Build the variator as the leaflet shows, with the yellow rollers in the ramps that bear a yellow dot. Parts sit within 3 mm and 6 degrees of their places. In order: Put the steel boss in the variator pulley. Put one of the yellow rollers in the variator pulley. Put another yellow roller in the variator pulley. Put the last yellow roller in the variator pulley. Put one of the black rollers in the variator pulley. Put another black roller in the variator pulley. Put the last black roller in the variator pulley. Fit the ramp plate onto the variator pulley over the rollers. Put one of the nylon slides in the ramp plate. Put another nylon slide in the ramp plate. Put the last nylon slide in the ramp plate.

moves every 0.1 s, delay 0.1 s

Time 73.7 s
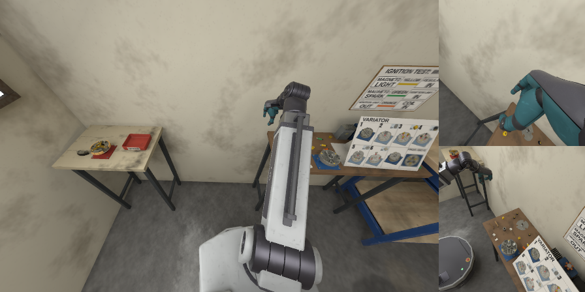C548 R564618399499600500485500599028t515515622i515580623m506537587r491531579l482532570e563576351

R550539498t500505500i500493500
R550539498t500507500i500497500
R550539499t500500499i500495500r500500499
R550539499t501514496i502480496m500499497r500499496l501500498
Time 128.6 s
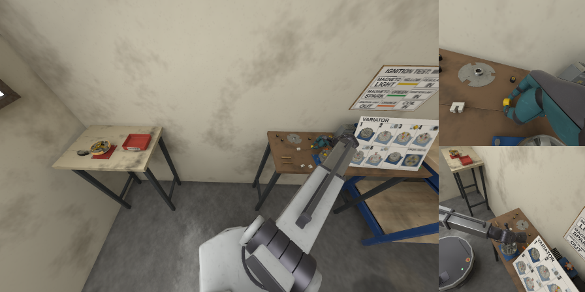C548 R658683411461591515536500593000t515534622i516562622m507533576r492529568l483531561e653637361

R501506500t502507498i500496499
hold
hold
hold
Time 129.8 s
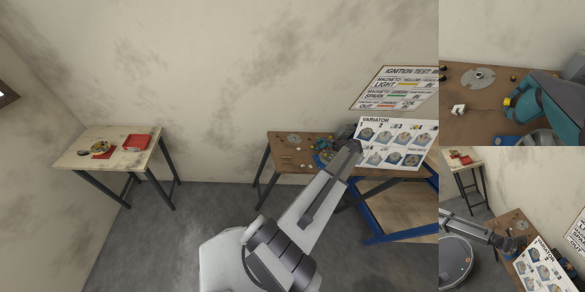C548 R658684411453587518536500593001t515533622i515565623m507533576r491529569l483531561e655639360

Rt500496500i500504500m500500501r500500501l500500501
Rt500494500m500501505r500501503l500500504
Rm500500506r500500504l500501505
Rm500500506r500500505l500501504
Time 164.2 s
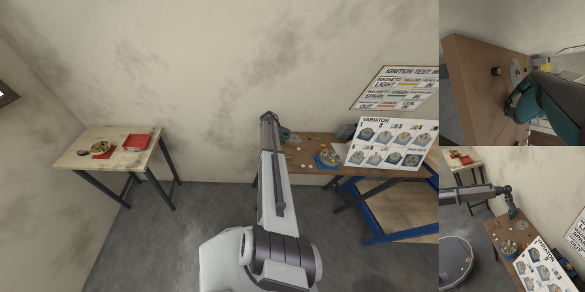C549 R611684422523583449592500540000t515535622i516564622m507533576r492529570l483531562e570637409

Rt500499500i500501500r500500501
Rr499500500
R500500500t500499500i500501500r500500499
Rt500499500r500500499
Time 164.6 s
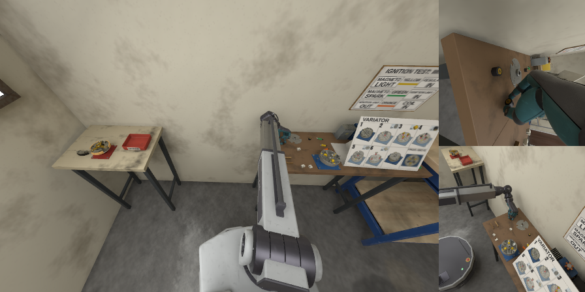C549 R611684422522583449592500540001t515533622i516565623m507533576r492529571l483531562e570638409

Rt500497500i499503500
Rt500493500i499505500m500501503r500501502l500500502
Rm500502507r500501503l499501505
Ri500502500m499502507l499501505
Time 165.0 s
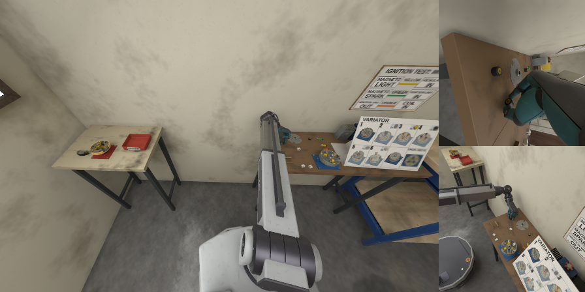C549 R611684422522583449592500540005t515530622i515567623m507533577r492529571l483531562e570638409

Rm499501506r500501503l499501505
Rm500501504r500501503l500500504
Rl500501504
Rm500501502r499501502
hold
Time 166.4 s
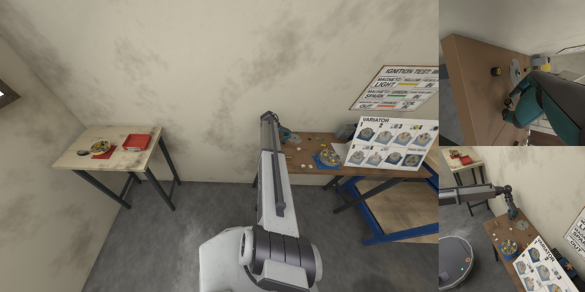C549 R611684422522583449592500540011t514526622i515569623m506536586r491531578l481532570e570637409

R500498498503475510500
R501496496505467514500
R502496496506463516500
R502497496507461516500
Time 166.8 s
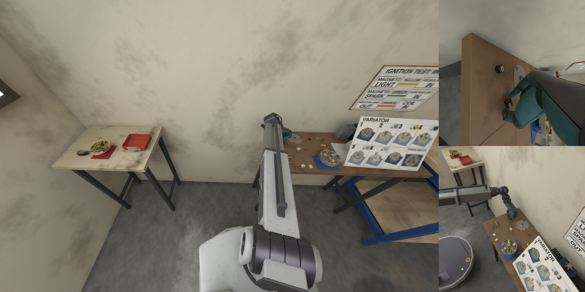C549 R611683421526589461569511571011t515526622i515569623m506536587r491531578l481532570e576631392

R502498497507460516500
R502499498507460516500
R503499498507461517500
R504499498507461517500
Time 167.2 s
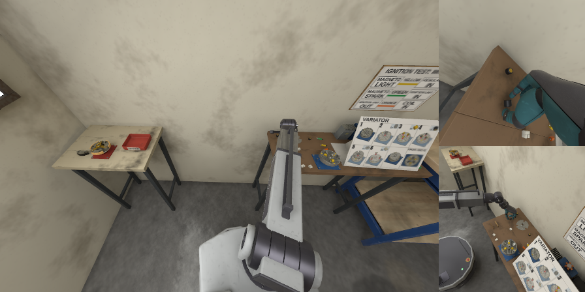C548 R611683421521596481522514596011t515526622i515569623m506536587r491531578l481532570e588628380

R503499499507462516500
R503500500506468514500
R503500500505476511500
R502500500503486507500
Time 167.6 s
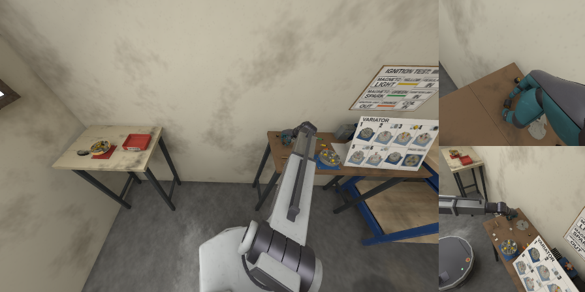C548 R612683421504600498464503593011t515526622i515569623m506536587r491531578l481532570e611630377

hold
R500501501
hold
hold
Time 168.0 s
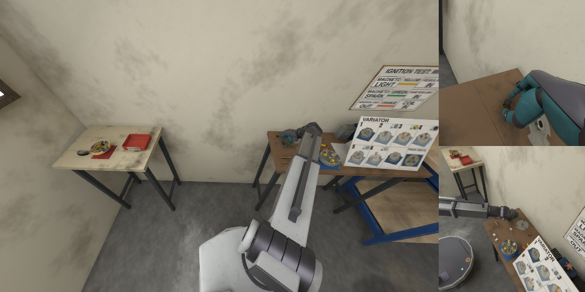C549 R612683421499600500456500590011t515526622i515569623m506536587r491531578l481532570e613631377

hold
Rt500504500i500498500
Rt500506500i500494500
Ri501491499
Rt500505500i500495500
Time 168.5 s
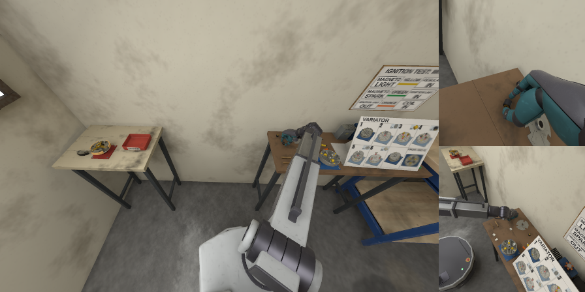C549 R612683421499600500456500590006t515530622i515566623m506536587r491531578l481532570e614631377

Rt500505500i500496499
Rt500501500i500498500
Rt501505498i501494499m500499498r500499498l501500498
Rm500498496r500499496l502499496
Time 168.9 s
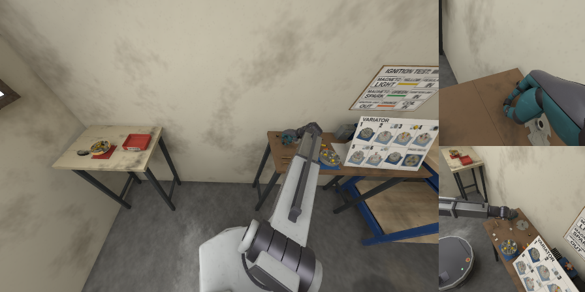C549 R612683421499600500456500590000t515534622i516561622m506536586r491531577l481532570e613631377

Rt501506498i501494499m500498496
Rt501506498m500498496r500499496l502499496
Rm500498496r500499496l501500497
Rt501507498m500499496r500499496l501500497
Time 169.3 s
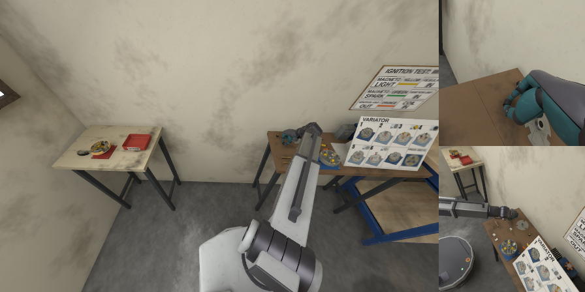C549 R612683421499600500456500590000t515534622i516559622m506534581r491530573l483531564e613631377

Rm500499496r500499496l501500498
R502494499500501500500
R508484495499503500500t501506498m500500497r500500497l501500499
R518476488498507500500
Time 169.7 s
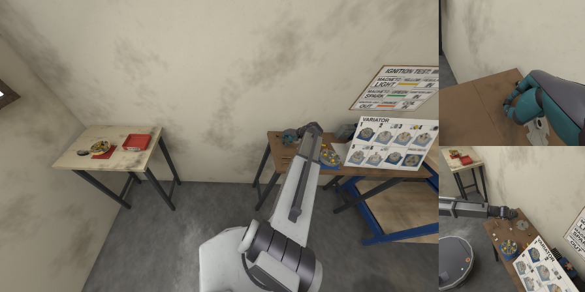C549 R612681420499600500457500590000t515534622i516559622m506533578r492529571l483531562e614630377

R529472481498513500500
R538471475497518500500
R543473473497520500500r500500497
R545476472497521500500
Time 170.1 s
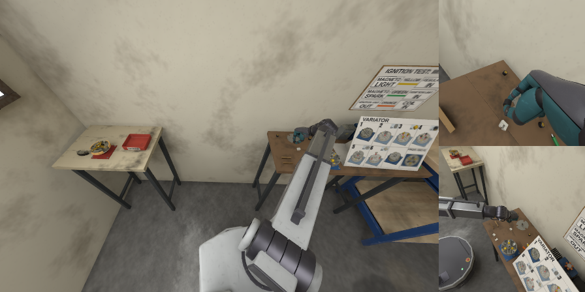C548 R628668410498600496481503598000t515534622i516559622m506533576r492529570l483531561e622617366

R545479471496521499500
R546481470496521499500
R547484470496521500500
R548487469496522500500
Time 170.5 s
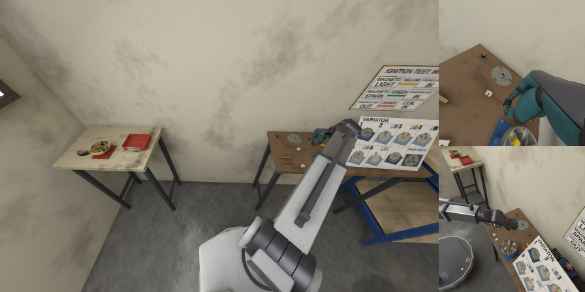C548 R646661398497600493508508599000t515534622i516559622m506533576r492529569l483531561e630611358

R549492469496523499500
R547501470496523499500
R544512472495524499500
R533522479496520499500
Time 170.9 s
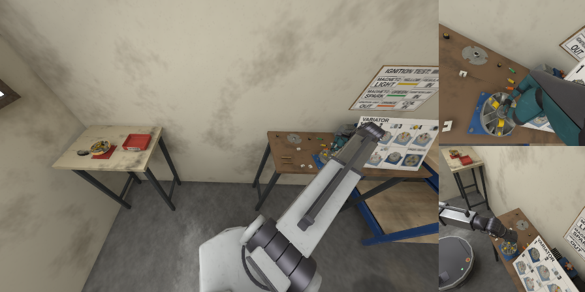C548 R668660383492599488545514588000t515534622i516559622m506533576r492529569l483531561e643608348

R518527489497513499500
R507522497498506499500
R501511500499502499500
hold
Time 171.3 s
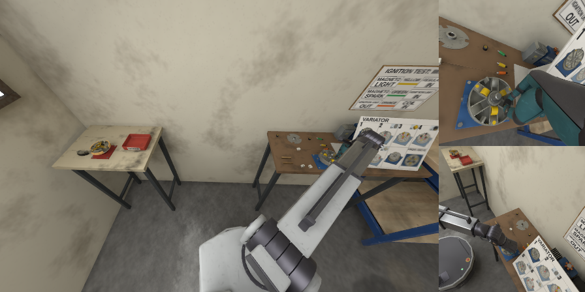C548 R673669380491599487555516582000t515534622i516559622m506533576r492529569l483531561e646615347

hold
hold
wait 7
R499500502
hold
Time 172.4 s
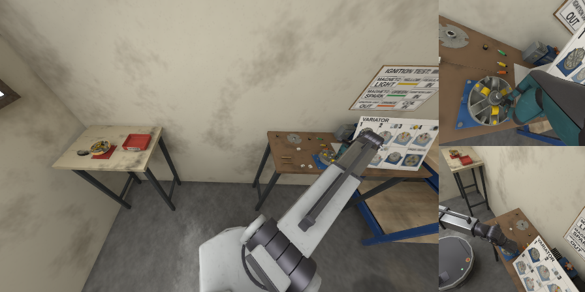C548 R673669380492599487555516582000t515534622i516559622m506533576r492529569l483531561e645615347

hold
hold
R499501502499502500500
R499503502498503500500
R499503502
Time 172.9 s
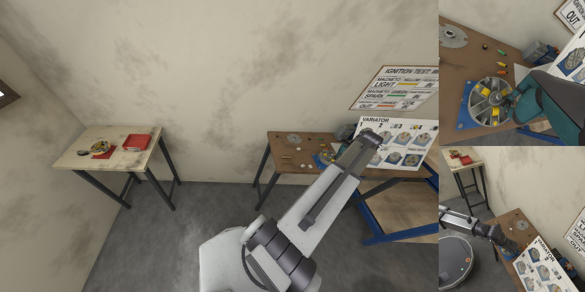C548 R673669380491599486557517580000t515534622i516559622m506533576r492529569l483531561e645616348

R500502501
R500501501
R500501502
hold
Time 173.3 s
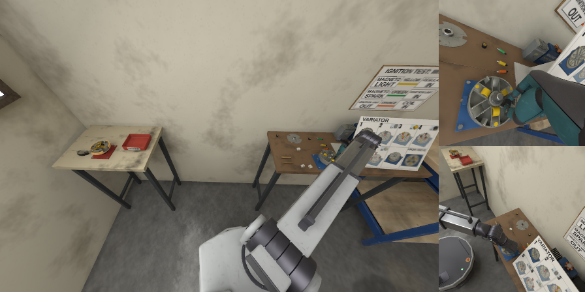C548 R673670380491599485558517580000t515534622i516559622m506533576r492529569l483531561e645616348

R500500502501500500500
R499501500506500497500
R497502498510500494500
R496502497510500493500
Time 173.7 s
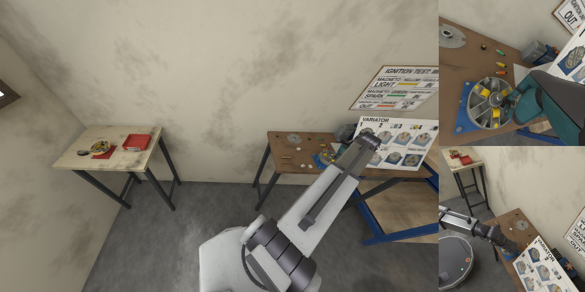C548 R673670381494599491558511581000t515534622i516559622m506533576r492529569l483531561e644617347

R498502498507500495500
R499501499504500497500
hold
hold
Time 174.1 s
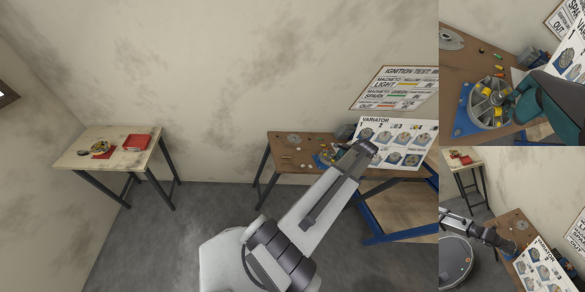C548 R673671380500600500558500581000t515534622i516559622m506533576r492529569l483531561e640620340

hold
Rt501503499i500498499r500500499
Rt500501500i500501500r500500499l500500499
Rt500499500r499500500l500500499
Rt500499500r499500500l500500501
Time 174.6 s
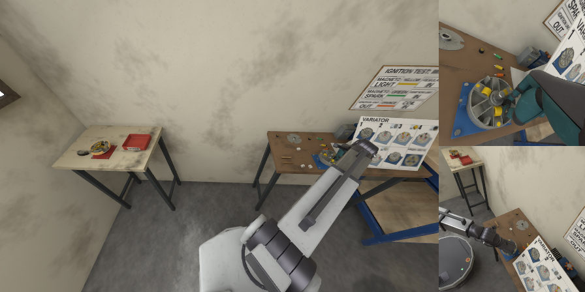C548 R673671380500600500558500581000t515533622i516560622m506533576r492529569l483531560e640620340

Rt500499500i500501500r500500501l500500501
Rt500499500r501500500
Rt500495500i499505501m500500501
Rt500494500i499507501m500501505r500501503l500500502
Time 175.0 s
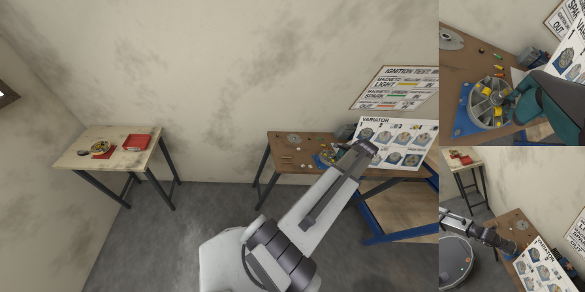C548 R673671380500600500558500581000t515532622i516561622m506533576r492529570l483531561e640620340

Rt500496500m500502508
Rm500501503l500501508
Rm500501503r499501506l500502507
Rm500502504r499501503l500501504
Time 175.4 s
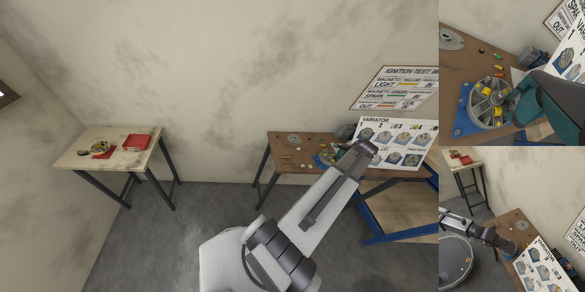C548 R673671380500600500558500581008t515528622i515566623m506534582r492530572l483531564e640620340

Rt501500500m500502505r500501503l500501502
Ri499502500r500501502l500501502
hold
hold
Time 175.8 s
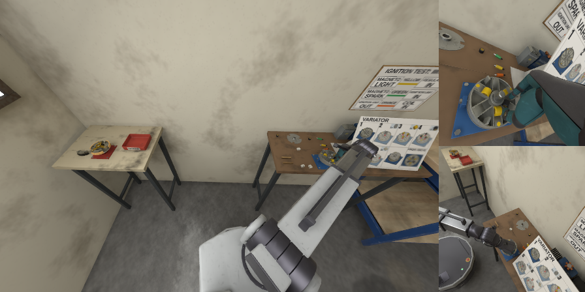C548 R673671380500600500558500581009t515528622i515567623m506536586r492531578l482532569e640620340

R499487506499499498500l500500501
R496474513497498495500l500500501
R491475530494495487500
R486485548491491480500
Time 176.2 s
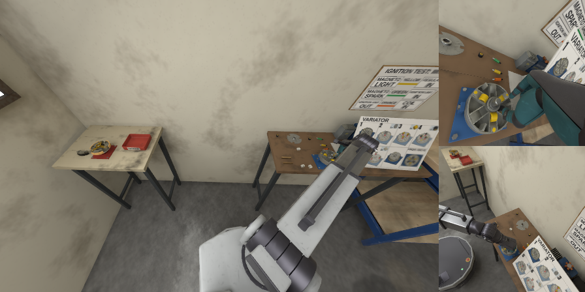C548 R672663386510599496555498583010t515528622i515568623m506536586r491532578l482532570e635614347

R483499557489490477500i500499500
R482511559489490477500
R482518559489490477500
R483522557490490477500
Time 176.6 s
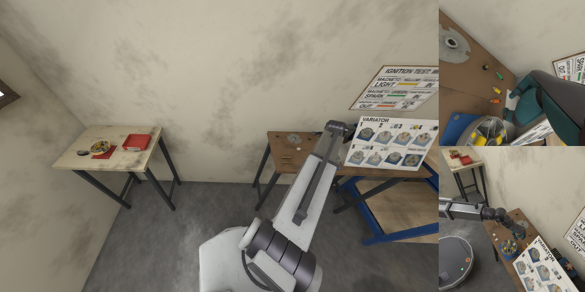C548 R666666410543589484541497591009t515528622i515567623m506536586r491532578l482532570e621620371

R484526555490489477500
R485528550490489477500
R488525538491491480500
R492519525494494486500
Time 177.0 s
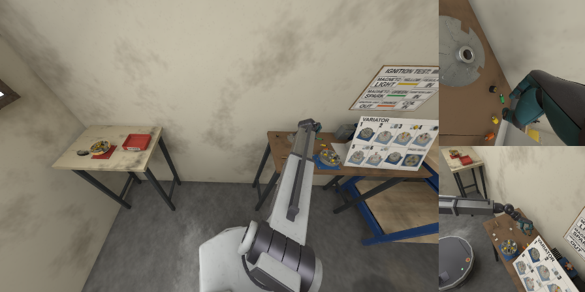C549 R661675430571567481527500596009t515528622i515567623m506536586r491532578l482532570e608636391

R496511512497496492500
R498504504499498497500
hold
hold
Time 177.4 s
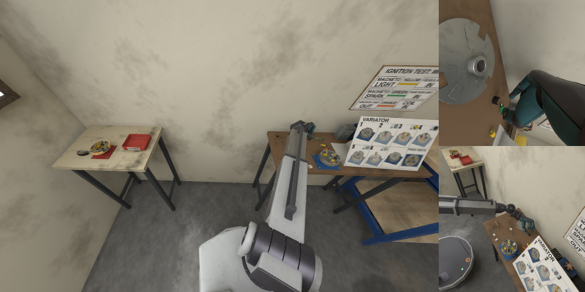C549 R660678433577562481523500597009t515528622i515567623m506536586r491532578l482532570e606640393

R500501500
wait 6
R500500500
hold
hold
hold
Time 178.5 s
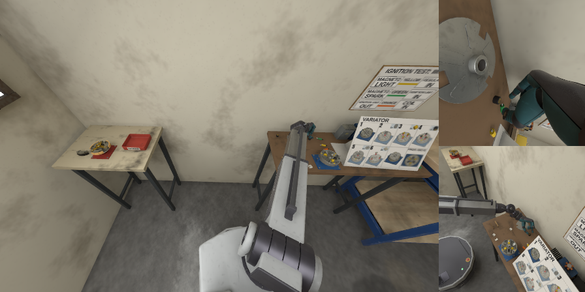C549 R661678433576562481524500597009t515528622i515567623m506536586r491532578l482532570e606640393

R500509500
R500517500
R500516500
R500510500
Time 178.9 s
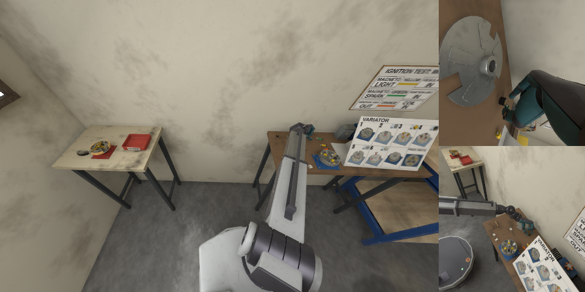C549 R661683432576562481524500597009t515528622i515567623m506536586r491532578l482532570e606645393

R500505500
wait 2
Rt499501500i500497500
Rt500504500i501494499
hold
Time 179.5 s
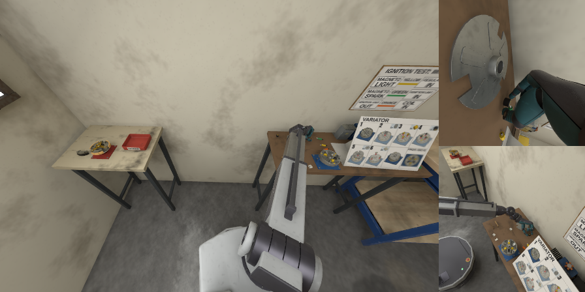C549 R661684432576562481524500597008t515528622i515566623m506536586r491532578l482532570e606646393

Rt500504500
Rt500504500i500501500
Rt500502500i500504501
Rt500504498i500499500m500499497r500499496l501499498
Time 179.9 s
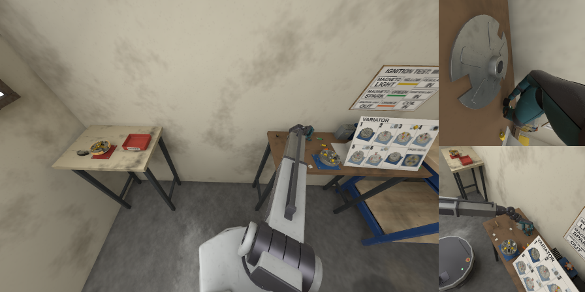C549 R661684432576562481524500597003t515532622i516563622m506536586r491532578l482532570e606646393

Rt500504498i500498500m500498496l501499496
Rt500505498i500495499m500498496r500499496
Rm500498496r500499496l501499496
Rm500498496r500499496l501500496
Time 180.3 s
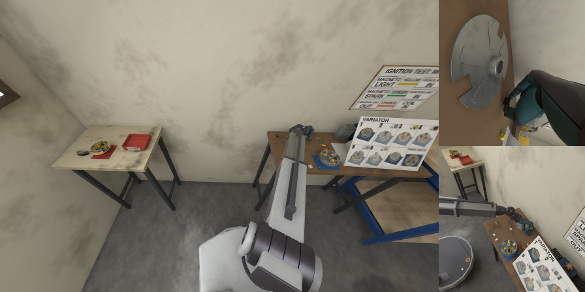C549 R661684432576562481524500597000t515534621i516564622m506535583r491531575l482531566e606646393

Rm500499496r500499496
Rm500499496r500499496l501500497
R500498500500500501500r500499496
R500489499502500509500m500500497r500500496
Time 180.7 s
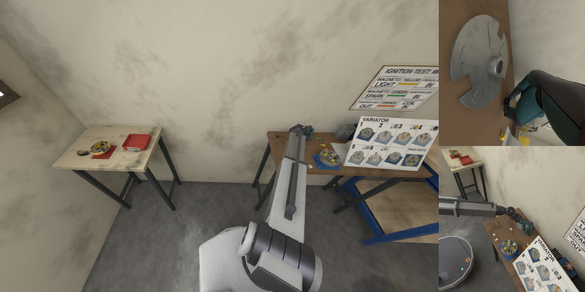C549 R661684432576562481524500597000t515534621i516563622m506533578r492530571l483531562e607645393

R501480496504500518500
R502480493507500528500
R503488491509501535500
R504495491510500538500
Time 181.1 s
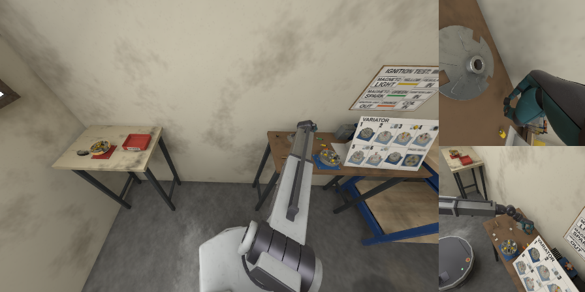C549 R661679430553584486524501597000t515534621i516563622m506533576r492530569l483531561e619631388

R504500490510500540500
R504504490510500540500
R504507491510500539500
R504510492509500535500
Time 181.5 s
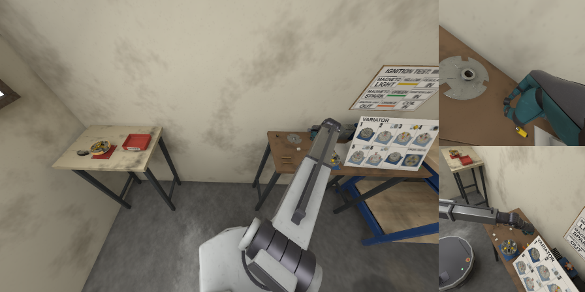C549 R660680426499600500524500597000t515534621i516563622m506533576r492530569l483531561e644629379

R504511494507500528500
R502509497504500516500
R501508499501500506500
R500504500500500502500
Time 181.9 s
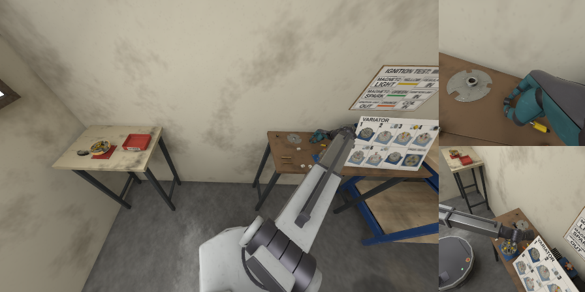C548 R660683425468594508523500597000t515534621i516563622m506533576r492530569l483531561e655635376

hold
R499500501
hold
hold
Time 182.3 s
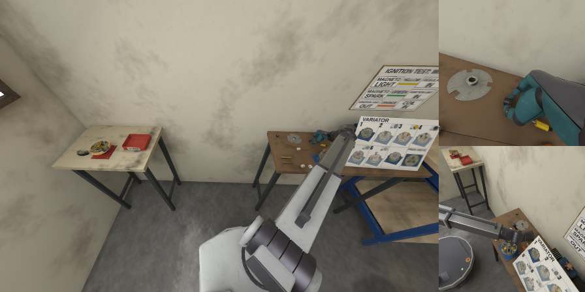C548 R660684424466594508523500597000t515534621i516563622m506533576r492530569l483531561e656636376

hold
Rt500502500i500498500r500500499
Rt501500500i500501500r500500501
Rt500499500r499500500
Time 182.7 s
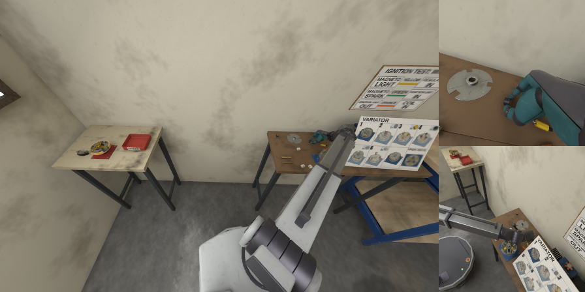C548 R660684425466594508523500597000t515534621i515564622m506533576r492530569l483531561e656636376

Rr500500499
Rt500499500i500501500r500500499
Rt500498500
Ri500502500
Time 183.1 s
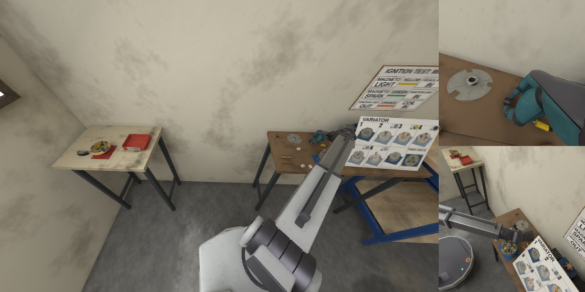C548 R660684425466594508523500597001t515533621i516565623m506533576r492530569l483531561e656636376

Rt500497500i500502500m500500502r500500501l500500501
Rt500496500i500503500m500500505r500501503l500500502
Rt500496500m500501506r499502504
Rt500496501m500501506r499502504l500500505
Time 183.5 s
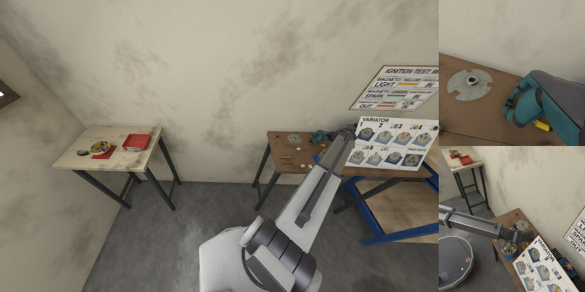C548 R660684425466594508523500597006t515529621i516567623m507533579r492530571l483531562e656636376

Rm500501505l500500505
Rm500501503r500500505l499502507
Ri499501500m500501503
Rm500501502r500500501
